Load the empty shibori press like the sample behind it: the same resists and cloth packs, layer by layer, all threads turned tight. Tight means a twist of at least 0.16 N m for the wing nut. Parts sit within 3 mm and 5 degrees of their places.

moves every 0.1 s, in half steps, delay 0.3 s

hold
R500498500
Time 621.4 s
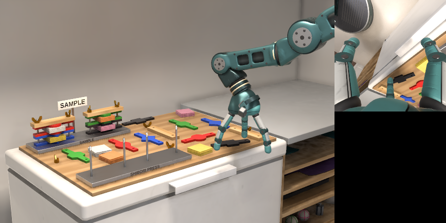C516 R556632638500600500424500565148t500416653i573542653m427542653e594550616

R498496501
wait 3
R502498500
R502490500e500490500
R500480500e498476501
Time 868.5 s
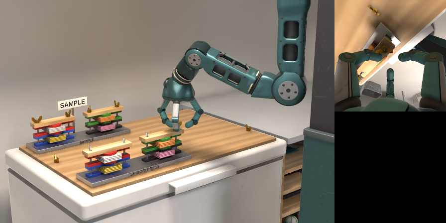C516 R508623643500600500571500430041t500472637i525514637m475514636e580584614

R518500494500560498500
R514500483500560498500
R509494480500548500500t500501499
R509482488500508500500t500502499
R509470496500464500500
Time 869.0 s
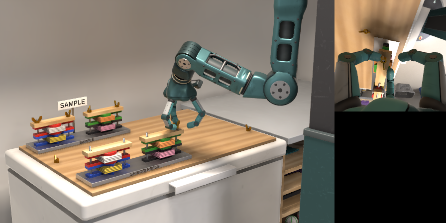C516 R510623645500600500524500403042t500470637i525514637m475514636e576584615

R499472494500430500500t500503499
R488482489500412500500
R482498488500404500500t500501500
R482512490500416500500
R489526495500450500500t500499500
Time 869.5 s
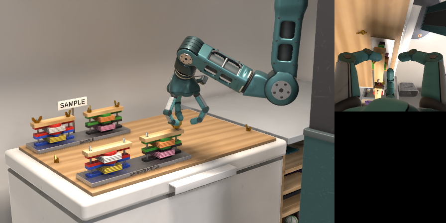C516 R512618643500600500534500406041t500471636i525514637m475514636e578584614

R495532505500490502500
R495522519500526502500
R497506530500550500500
R503500530500560500500
R510500519500562500500
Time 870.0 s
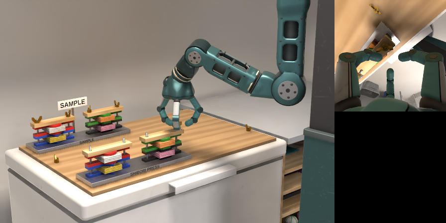C516 R508622641500600500579500438041t500471636i525514637m475514636e583584613

R515500506500562500500
R518500494500562498500
R514500483500560498500
R509496480500546500500t500501500
R509482488500508500500t500502500
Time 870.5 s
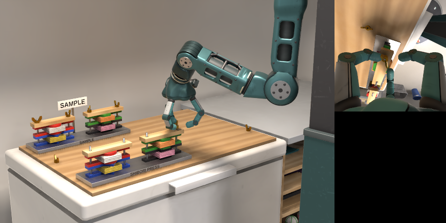C516 R509623646500600500539500408042t500470636i525514637m475514636e578584614

R507470497500466500500
R497472495500430500500t500503499
R488482489500412500500t500503499
R483498486500404500500t500501500
R482512488500414500500t500499500
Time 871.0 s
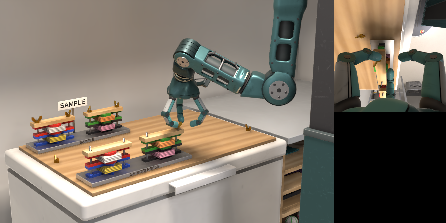C516 R512619643500600500526500404042t500470637i525514637m475514636e578584614

R489526495500450502500t500499500
R497532505500492502500
R497522522500528500500
R495506532500550500500
R501500529500560500500
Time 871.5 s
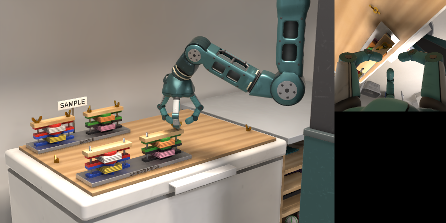C516 R508621640500600500579500439041t500471637i525514637m475514636e583584613

R510500519502562500500
R515500506502560500500t500499500
R518500494500560500500
R515500481500560500500
R509496478500548500500
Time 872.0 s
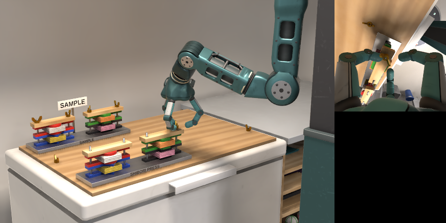C516 R508623646500600500549500413041t500471636i525514637m475514636e578584614

R509482488500508498500
R509470498500464498500t500502499
R499472496498430500500t500503499
R488482489498412500500
R482498488500404500500t500501500
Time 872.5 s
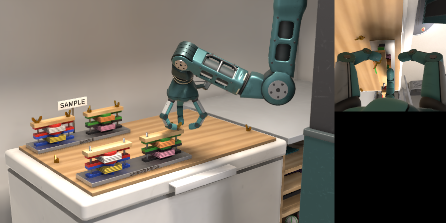C516 R512621643500600501515500401042t500469637i525514637m475514636e577584614

R482512490501416502500
R489526495500452502500t500499500
R495532505500490500500
R495522521500526500500
R495508530500550502500
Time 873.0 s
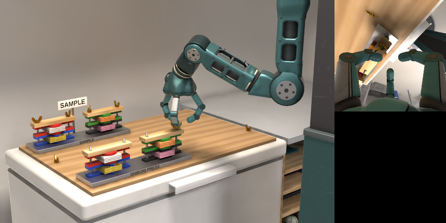C516 R509620640500600500578500437041t500472636i525514637m475514636e583584613

R501500529500560500500
R510500519500562500500
R515500506502562500500
R518500494500560500500t500500501
R515500481500560500500
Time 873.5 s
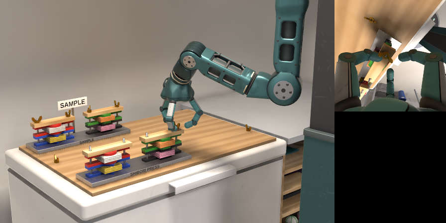C516 R508623645500600500559500419041t500471636i525514637m475514636e579584614

R509494478500546500500
R509482488500508498500
R510472500500476498500t500503499
R507480504500476500500
hold
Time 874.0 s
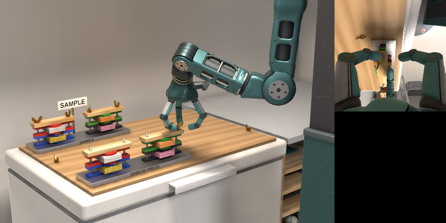C516 R511622643500600500509501400043t500469638i525514637m475514636e576584615

Rt500500499
hold
Rt500499500
hold
hold
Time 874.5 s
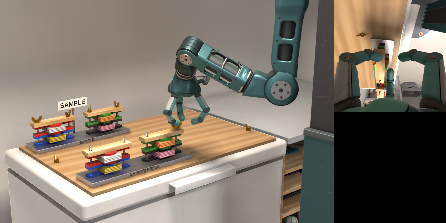C516 R513619643500600500522500402041t500472637i525514637m475514636e577584614

R499500498
hold
hold
hold
R493492496500462500500
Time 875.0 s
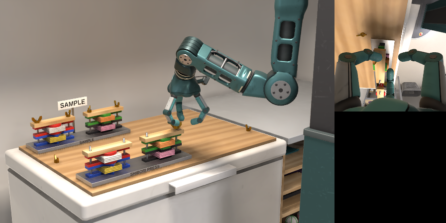C516 R512619643500600500522500402041t500471637i525514637m475514636e577584614

R486488489500422500500
R483496486500404500500
R484510488500410500500
R489524493500444500500
R496532501500482500500
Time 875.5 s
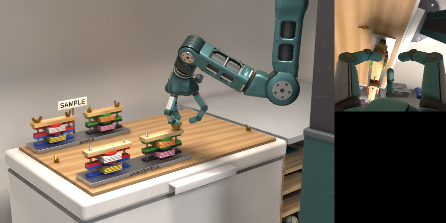C516 R510618642500600500547500412041t500471637i525514637m475514636e579584614

R496524518500520502500
R495510532500548502500
R499500531500560500500
R508500520500560500500
R515500508500560500500
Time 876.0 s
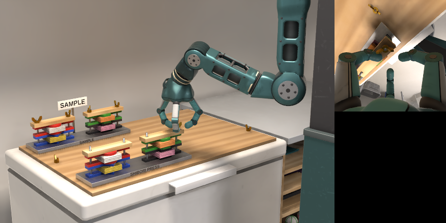C516 R508623642500600500576500435041t500471636i525514637m475514636e582584613

R519500496500560500500
R516500483500560498500
R509498478500554498500
R510484486500518500500
R509472496500474500500t500502499
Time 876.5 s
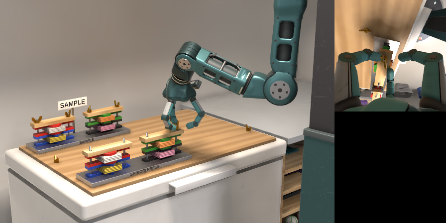C516 R510623645500600500526500403042t500470637i525514637m475514636e576584615

R501470496500436500500t500503498
R490478491500414500500
R482494488500404500500t500501500
R480510487500410500500
R487526493500442500500
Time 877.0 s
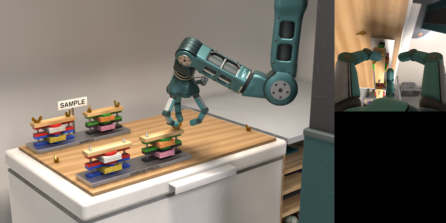C516 R511618642500600500539500408041t500471636i525514637m475514636e579584614

R495532503500482500500
R498524518500522502500
R495510530500548502500
R499500531500558500500t500499500
R508500520500560500500
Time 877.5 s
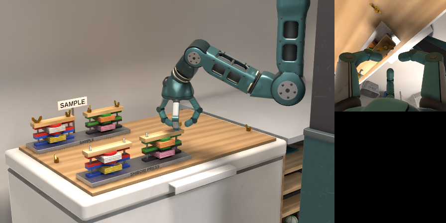C516 R508622641501600500579500439041t500472637i525514637m475514636e582584613

R515500508502560500500
R519500496500560500500
R516500485500560498500
R509498478500554498500
R508484485500518500500
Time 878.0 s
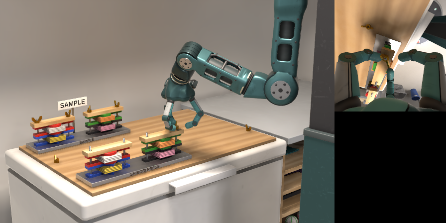C516 R509624646500600500536500407042t500470637i525514637m475514636e577584614

R509472496500474500500t500502499
R501470496500436500500t500503499
R490478489500414500500
R482494488500404500500t500501500
R482510488500410500500
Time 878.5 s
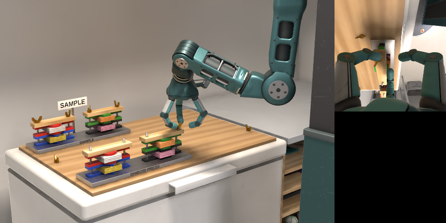C516 R512620643500600500524500403042t500470637i525514637m475514636e578584614

R489526493500442500500
R495532503500482502500
R496524518500522502500
R495510532500548500500
R501500531500558500500t500499500
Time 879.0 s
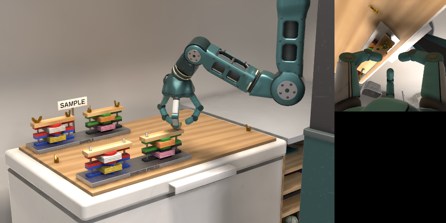C516 R508621640501600500579500438041t500472636i525514637m475514636e582584613

R508500520500560500500
R515500508500560500500
R517500496500562500500
R516500485500562498500
R509498478500552498500
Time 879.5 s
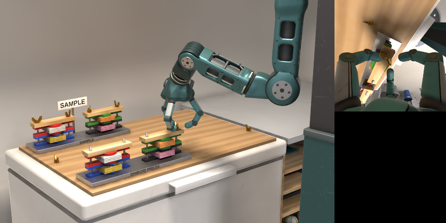C516 R508624645500600500551500414041t500471636i525514637m475514636e579584614

R510484486500516500500
R509472496500474500500
R501470496500436500500t500503499
R490478489500414500500
R482494488500404500500t500501500
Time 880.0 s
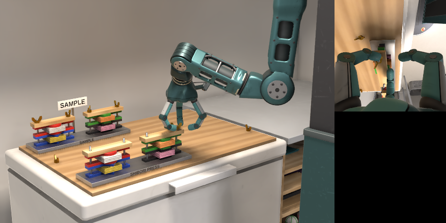C516 R511622643500600500511500401043t500469637i525514637m475514636e575584615

R480510487500410500500
R487526493500444500500
R495534503500484502500
R494524517500528502500
R492508527500562500500
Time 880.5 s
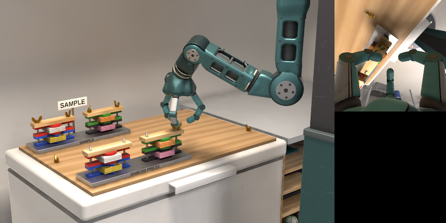C516 R508620640501600500577500436041t500472636i525514637m475514636e582584613

R494500525500578500500t500499500
R500500518502580500500
R506500510502582500500
R509496504500572500500
R510484502500528500500
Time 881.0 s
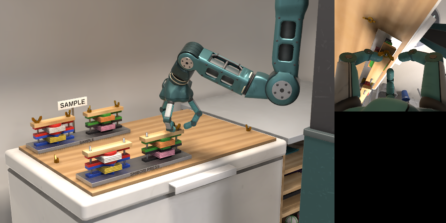C516 R507624644500600500553500415041t500472636i525514637m475514636e578584614

R509472504500478498500
R503472507500438500500
R496480509500416500500
R489494512500406500500
R489508512500410500500
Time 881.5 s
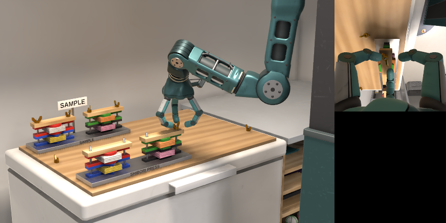C516 R508621646500600500519500402042t500470637i525514637m475514636e573584615

R492522508500442502500
R497530503
R502526500500496500500
R502516499
hold
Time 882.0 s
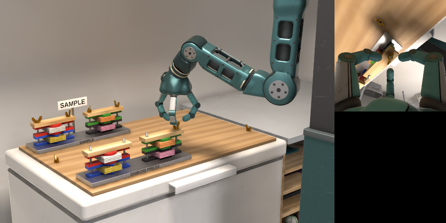C516 R506621648500600500579500439042t500471636i525514637m475514636e579584614

R500502500
hold
hold
Rt500503500i497499500m502499500
R500500500t500506500i496497500m504497500
Rt500505500
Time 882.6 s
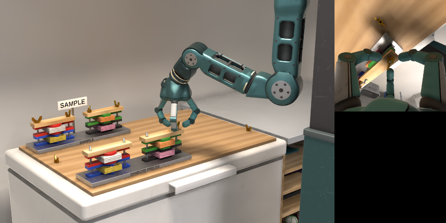C516 R507624648500600500579500439042t500471636i525514637m475514636e580584614

Rt500504500i495497500m504497500
Rt500503500i495497500m504497500
Rm504497500
Rt500503500i495497500m504497500
Rt500503500i495497500m504497500
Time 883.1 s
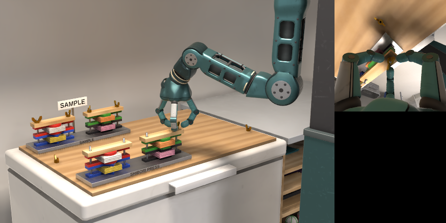C516 R507624648500600500579500439030t500477636i520511637m480512636e580584614

Rt500504500m500500499
Rt500504500i495497500m499500500
Rt500504500i495497500
Rt500504500i500500499
Rt500504500
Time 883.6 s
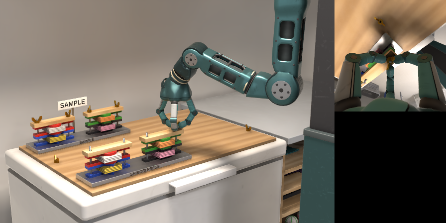C516 R507624648500600500579500439019t500481637i514508637m483510637e580584614

Rt500505500
Rt500504497i491495495m507496496
Rt500507494i485491490m513493491
R500500500500502500500t500507493i483491488m514492490
R498500500500516500500t500510492i483491487
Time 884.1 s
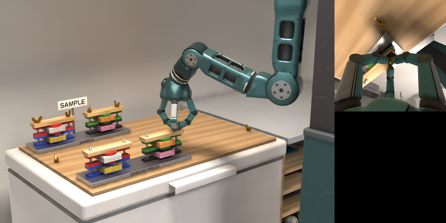C516 R507624648500600500579500439016t500487637i514508637m482510637e580584614

R498500501500530500500t500512491i483490486m513493490
R498500501500538500500t500513490i482489484m514492489
R498500501500540500500
R498500501500540500500
R498500501500540500500
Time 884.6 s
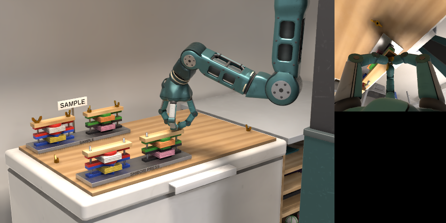C516 R507625648500600500567500426012t500486636i511506636m486508635e579584614

R498500501500540500500
R498500501500540500500
R498500501500540500500
R498500501500540500500
R498500501500542500500
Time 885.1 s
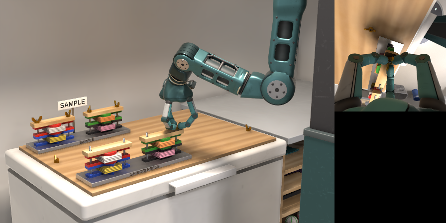C516 R507625648500600500541500409012t500486636i511506636m486508635e576584615

R498500501500540500500
R498498501500532500500
R498498501500522500500i483489485
R498500501498516500500i483489485
R498500501498516501500i483489485
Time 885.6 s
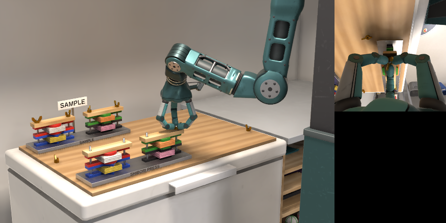C516 R507625648500600501507501400012t500486636i511506636m486508635e570584616

R498500501498516501500t500514489i484489485
R497500503500516500500i484489485
Ri484489485
Ri485489486
Ri485489486
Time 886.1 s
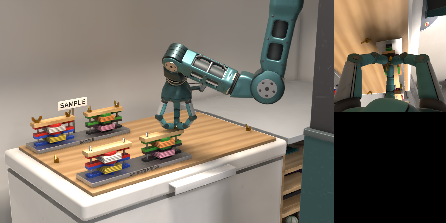C516 R507624648500600501495501400012t500485636i510506636m486508636e568583616

Ri485489486
Rt500511492i488491490m511493492
R497498503t500504498i496497497m504498498
Rt500499500i501500500m499500500
R497496505t500499500
R497496505t500498500i502501500m498501500
Rt500498499i503502500m498501499
R497494505t500494499i507504500m495503499
R499480506t500490500i513507500m489506499
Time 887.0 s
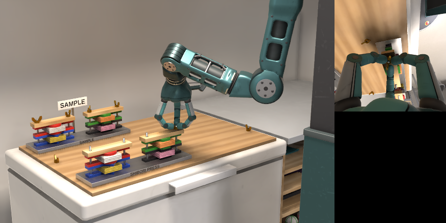C516 R507624648500600501493501400014t500483637i510506636m485509636e568583616

R503466507498504500500t500487502i515508501m485509502
R509458521498508500500i511506500m489506502
R517462543500516500500t500495500m497502500
R531476579500528500500t500499499m503498499
R548492610500540500500
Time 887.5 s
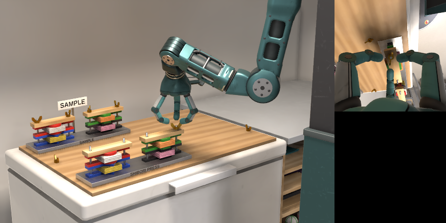C516 R507619649500600500491500400042t500471637i523513637m472516637e566583617

R568500627500546500500
R586500629500548498500
R603500621502550499500
R616500608502550499500
R622500593502550499500
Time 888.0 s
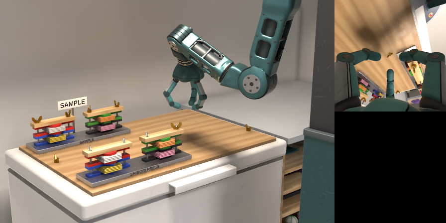C516 R521615677500600499457499410046t500468637i527515636m473516637e563582626

R625502579502550499500
R621514570502550499500
R614528564500550498500
R597558558500544498500
R579584550500536498500
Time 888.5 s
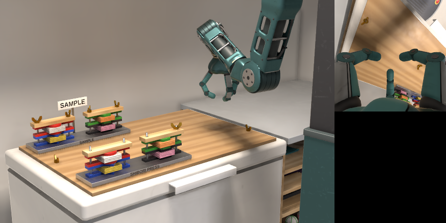C516 R549615699499600500424499434046t500468637i527515636m473516637e566581634

R549594534502524499500
R524586520502512499500
R506562508
R502534500
R499514498
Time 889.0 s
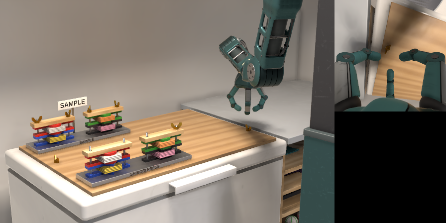C516 R570633712500600500408499461046t500468637i527515636m473516637e571579642

hold
R500500500
hold
hold
hold
hold
